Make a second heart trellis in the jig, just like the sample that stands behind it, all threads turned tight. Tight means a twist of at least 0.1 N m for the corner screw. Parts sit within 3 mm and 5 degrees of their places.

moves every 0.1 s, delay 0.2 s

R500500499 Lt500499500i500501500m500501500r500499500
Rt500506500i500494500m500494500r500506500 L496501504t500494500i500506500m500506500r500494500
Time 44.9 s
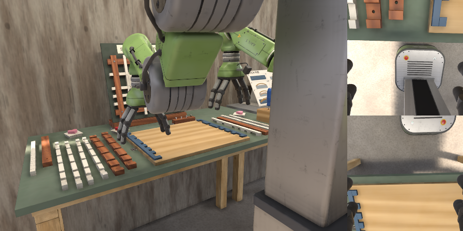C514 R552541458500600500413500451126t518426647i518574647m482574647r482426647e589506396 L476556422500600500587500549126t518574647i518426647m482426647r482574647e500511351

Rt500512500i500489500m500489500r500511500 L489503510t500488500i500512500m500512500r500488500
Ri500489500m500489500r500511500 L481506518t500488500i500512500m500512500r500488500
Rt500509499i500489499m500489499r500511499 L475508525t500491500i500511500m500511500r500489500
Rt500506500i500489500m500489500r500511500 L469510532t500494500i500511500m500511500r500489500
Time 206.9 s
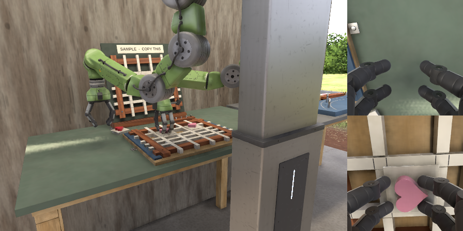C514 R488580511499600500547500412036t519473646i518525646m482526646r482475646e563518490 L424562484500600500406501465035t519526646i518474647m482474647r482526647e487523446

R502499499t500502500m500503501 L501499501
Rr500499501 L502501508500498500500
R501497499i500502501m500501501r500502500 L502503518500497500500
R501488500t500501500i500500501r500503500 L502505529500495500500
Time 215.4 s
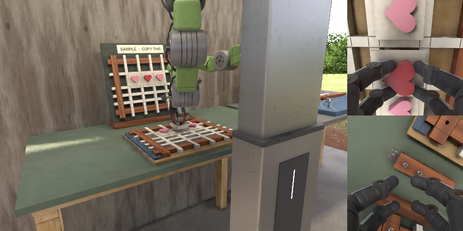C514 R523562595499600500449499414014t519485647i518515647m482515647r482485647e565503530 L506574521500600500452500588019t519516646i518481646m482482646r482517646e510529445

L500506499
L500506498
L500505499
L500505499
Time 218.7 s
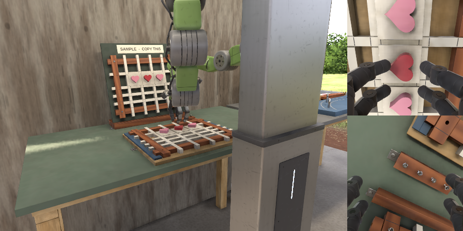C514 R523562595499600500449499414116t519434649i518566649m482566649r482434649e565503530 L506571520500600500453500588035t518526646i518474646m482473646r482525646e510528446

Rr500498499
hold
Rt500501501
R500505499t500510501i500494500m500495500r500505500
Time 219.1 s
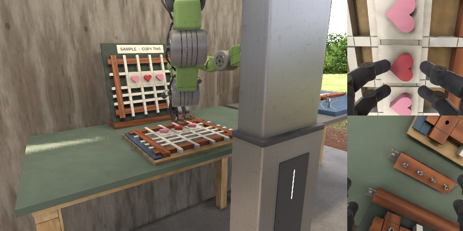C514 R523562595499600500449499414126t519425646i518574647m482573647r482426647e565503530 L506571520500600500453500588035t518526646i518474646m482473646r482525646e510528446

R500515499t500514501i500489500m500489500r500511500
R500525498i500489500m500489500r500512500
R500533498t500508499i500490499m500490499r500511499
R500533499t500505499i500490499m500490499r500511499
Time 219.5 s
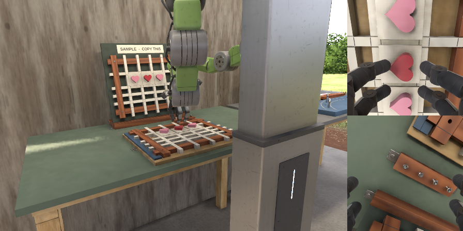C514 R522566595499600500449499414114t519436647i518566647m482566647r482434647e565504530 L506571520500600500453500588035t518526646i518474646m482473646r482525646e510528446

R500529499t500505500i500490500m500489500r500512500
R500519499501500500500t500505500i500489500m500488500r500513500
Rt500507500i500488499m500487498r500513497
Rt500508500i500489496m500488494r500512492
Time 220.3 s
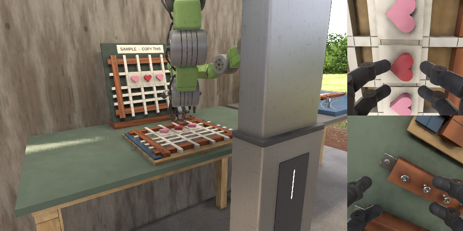C514 R522580594500600500449500414067t519453647i518536638m482534637r482467635e565507530 L506571520500600500453500588035t518526646i518474646m482473646r482525646e510528446

Rt500510488i500490497m500490498r500509499
R500499499t500512489i500489500m500488500r500512500
Rt500510492i500488500m500489500r500507500
Rt500508496i500495500m500495500r500505500
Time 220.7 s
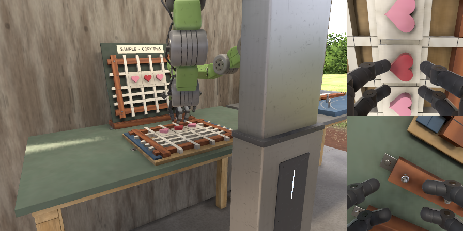C514 R522580595500600500449500414041t519467635i518524630m482522631r482478631e565507530 L505571521500600500453500588035t518526646i518474646m482473646r482525646e510528446

Rt500507499i500495500m500496500r500504500
Rt500509500
Rt500503499i500499499m500498499r500501499
Rt500504498i500492497m500493497r500507497
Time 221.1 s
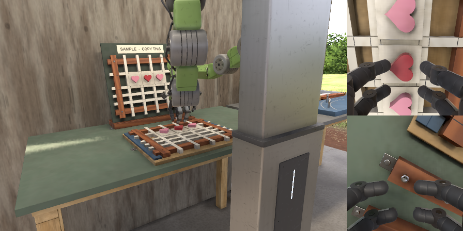C514 R522580595500600500449500414023t519477631i518516631m482516631r482484631e565507530 L506571520500600500453500588035t518526646i518474646m482473646r482525646e510528446

Rt500501500i500499500m500499500r500501500
Rt500506501m500501501r500500501
R501501499t500503500i500499500m500499500r500501500
R501506498t500507497i500493496m500493496r500507496
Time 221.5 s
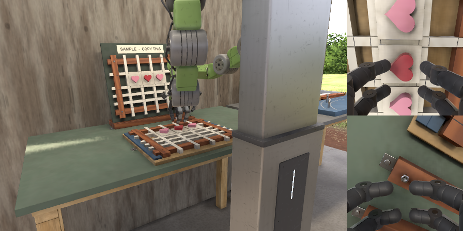C514 R522580595500600500449500414016t519480630i518513629m482512630r482487630e565507530 L506571520500600500453500588035t518526646i518474646m482473646r482525646e510528446

R500509498t500502500i500501500m500501500r500499500
R500509498
R500506499
R501504499
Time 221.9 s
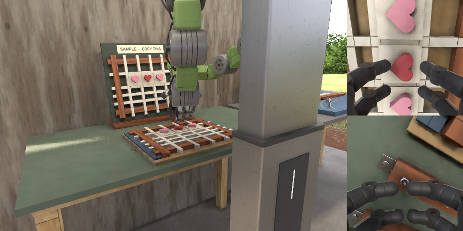C514 R522583594500600500449500414009t519486629i518511628m482511629r482489629e564508530 L506571520500600500453500588035t518526646i518474646m482473646r482525646e510528446

R501502499t500505500i500496501m500496501r500504501
R501502499
Rt500505500m500495500r500505500
Rt500501500m500495500r500505500
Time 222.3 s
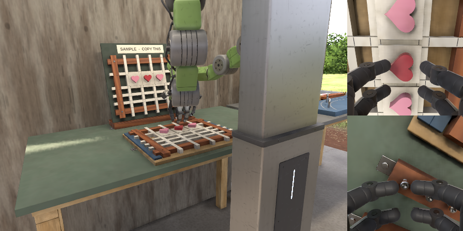C514 R522585594500600500449500414010t519487631i518513631m482513631r482487631e564508531 L505571521500600500453500588035t518526646i518474646m482473646r482525646e510528446

Rt500499500i500500499m500495500r500505500
Rm500495500r500505500
Rt500501498i500497498m500498498r500502498
Rt500504498i500494498m500496497r500504497
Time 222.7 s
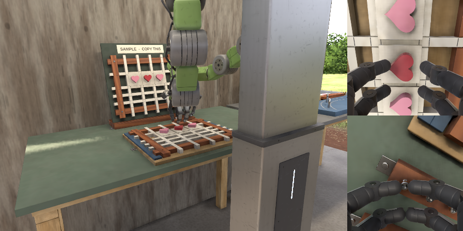C514 R522585594500600500449500414007t519489631i518512631m482507631r482493631e564508531 L506571520500600500453500588035t518526646i518474646m482473646r482525646e510528446

Rr500503496
Rt500504499r500504497
R500498499i500494498
R500496499
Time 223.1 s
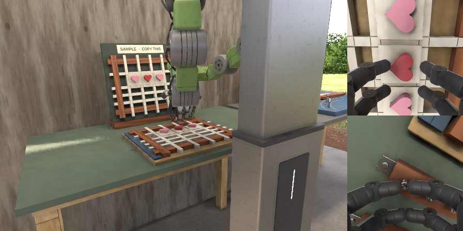C514 R522585594500600500449500414005t519489630i518511631m482506630r482494629e564508531 L506571520500600500453500588035t518526646i518474646m482473646r482525646e510528446

R500494499i500494497
R501490498t500504498i500493497m500495498r500505498
R501483498
R502478492
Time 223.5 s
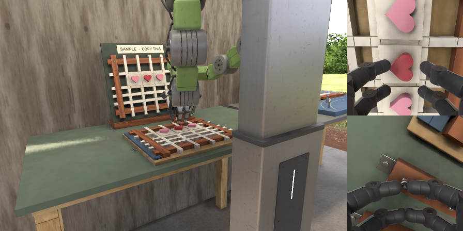C514 R522584594499600500449500414004t519490631i518510631m482506630r482494629e564508531 L505571521500600500453500588035t518526646i518474646m482473646r482525646e510528446

R505477481
R509482468
R511489457
R512497453
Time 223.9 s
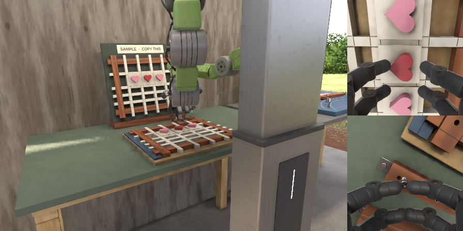C514 R523575590499600500449500414004t519490631i518510631m482506630r482494630e566510526 L505571521500600500453500588035t518526646i518474646m482473646r482525646e510528446

R511504455499500499500
R509509465
R506514477
R503513487
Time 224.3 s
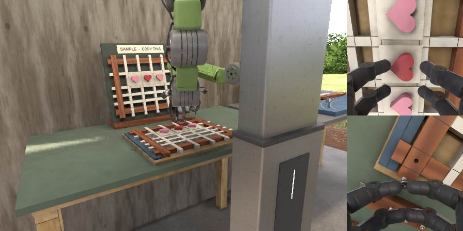C514 R528575571499600501449500414004t519490631i518510631m482506630r482494630e575519509 L506571520500600500453500588035t518526646i518474646m482473646r482525646e510528446

hold
R500501498
hold
hold
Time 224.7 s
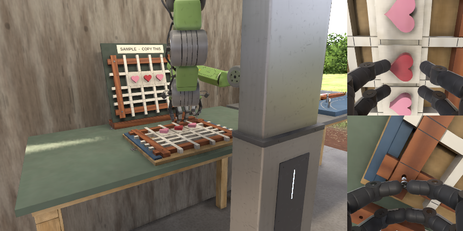C514 R529579568500600500449500414004t519490631i518510631m482506630r482494630e577520507 L505571521500600500453500588035t518526646i518474646m482473646r482525646e510528446

L501499499
R501500499
R501502500498500499500
R500504500496500497500
R500504500
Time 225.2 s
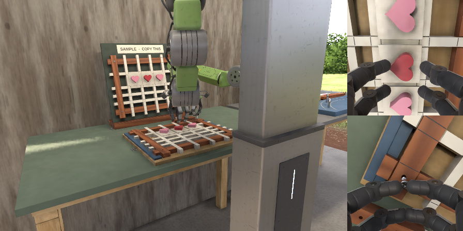C514 R529579567500600500449500414004t519490631i518510631m482506630r482494630e576520507 L506571520500600500453500588035t518526646i518474646m482473646r482525646e510528446

R500504499
R500502499
R500501499
R500502499
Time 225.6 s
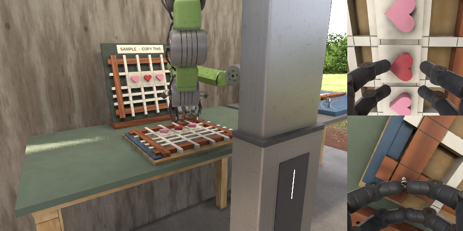C514 R529581568503600496449498414004t519490631i518510631m482506630r482494630e575519509 L506571521500600500453500588035t518526646i518474646m482473646r482525646e510528446

R500502499
R500501500
hold
hold
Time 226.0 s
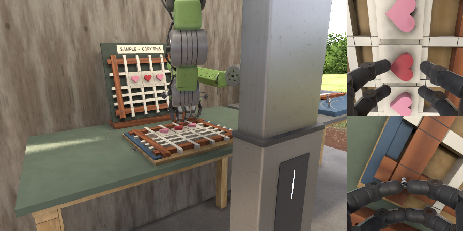C514 R529582568503600496449498414004t519490631i518510631m482506630r482494630e575520509 L506571520500600500453500588035t518526646i518474646m482473646r482525646e510528446

hold
R500501498
R500503498
R500504499
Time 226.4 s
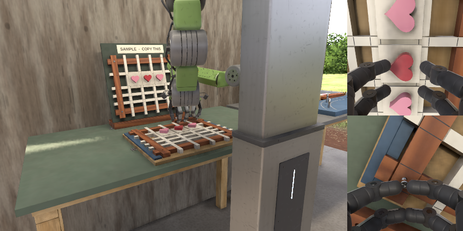C514 R529582568503600496449498414004t519490631i518510631m482506630r482494630e575520509 L506571521500600500453500588035t518526646i518474646m482473646r482525646e510528446

R500503500t500504498i500495497m500496498r500504498
R501502500t500501499i500498499m500499499r500501499
R501501499t500499500i500501500m500501500r500499500
Rt500498500i500501500
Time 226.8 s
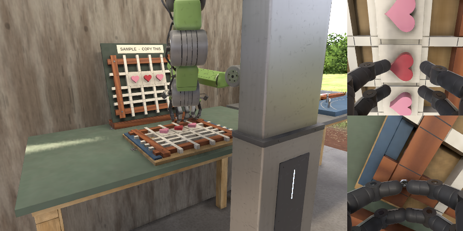C514 R529584568502600496449498414004t519490631i518510631m482506630r482494630e575520509 L506571521500600500453500588035t518526646i518474646m482473646r482525646e510528446

Rt500497500i500502500m500502500r500498500
Rt500497500i500503500m500503500r500497500
Rt500496500i500505500m500507500r500493500
Rt500498500
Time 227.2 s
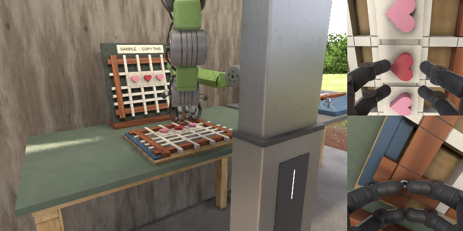C514 R529584568503600496449498414009t519487631i518512631m482508630r482492630e575520509 L506571521500600500453500588035t518526646i518474646m482473646r482525646e510528446

Rm500505500
Ri500501499 Lt500501500r500501500
Lt500507502i500493502m500494502r500507502
Lt500520504i500478504m500478504r500523504
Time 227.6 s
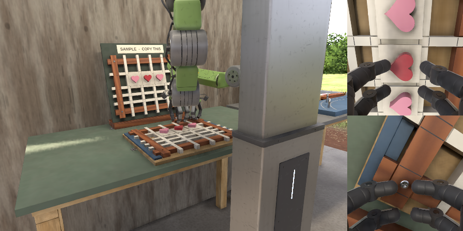C514 R529584568503600496449498414015t519485631i518515631m482514630r482486630e575520509 L506571521500600500453500588035t518526646i518474646m482473646r482525646e510528446

Lt500535504i500466503m500466503r500534503
Lt500538499i500459498m500459498r500541498
Lt500528496i500470496
Lt500515496
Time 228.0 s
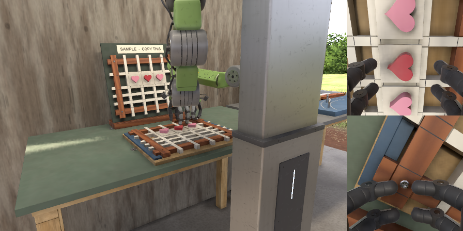C514 R529584568502600496449498414014t519485631i518515630m482515630r482485630e575520509 L506571521500600500453500588086t518552651i518449651m482449651r482551651e510528446

Lt500507498
hold
Lr500501500
hold
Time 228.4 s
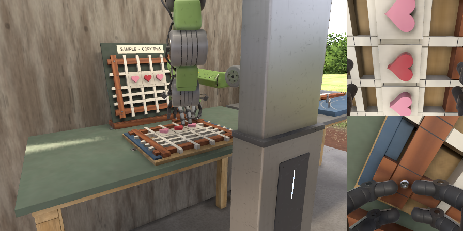C514 R529584568502600496449498414014t519485631i518515630m482515630r482485630e575520509 L506571521500600500453500588126t518574647i518426647m482427647r482573647e510528446

Lt501495500i500503500m500503500r500497500
Lt501490500i500508500m500509500r500491500
R500497499 Lt500488500i500512500m500512500r500488500
R500489500 Lt500489500i500511500m500511500r500489500
R499481502 Lt500492500i500511500m500511500r500489500
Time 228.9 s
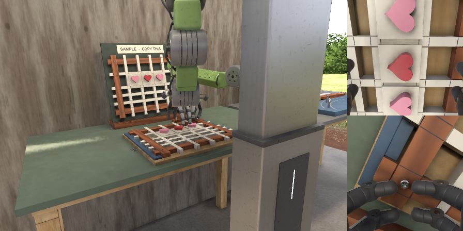C514 R529584568502600496449498414014t519485631i518515630m482515630r482485630e575520509 L506571521500600500453500588124t519570647i518430647m482430647r482570647e510528446

R493477511 Lt500494500i500511500m500511500r500489500
R487479521501500501500 Lt500496500i500511500m500511500r500489500
R480485532502500501500 Lt500495500i500511500m500511500r500489500
R476494537502500501500 Lt500493500i500511497m500511496r500489496
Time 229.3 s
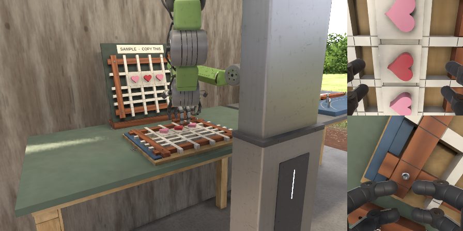C514 R528578569502600496449498414014t519485631i518515630m482515630r482485630e574518511 L506571520500600500453500588097t519557647i518444647m482444647r482556647e510528446

R476502536502500501500 Lt500492500i500511493m500512492r500488492
R480508531502500502500 Lt500491500i500512487m500512486r500488486
R488512520 Lt500491496i500512486m500511487r500488487
R494514511 Lt500491493i500511490m500510491r500489491
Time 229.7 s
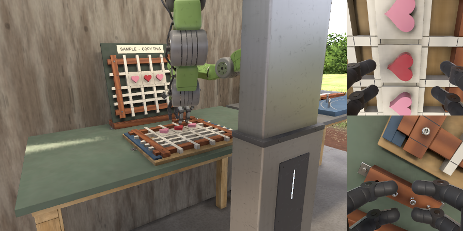C514 R517576585501600498449499414014t519485631i518515630m482515630r482485630e563508526 L505571521500600500453500588073t519549647i518460643m482461642r482539642e510528446

R498510503502500501500 Lt500492489i500510495m500510496r500490496
Lt500489487i500510499m500510499r500490499
Lt500489491i500512500m500512500r500488500
Lt500491495i500510500m500507500r500495500
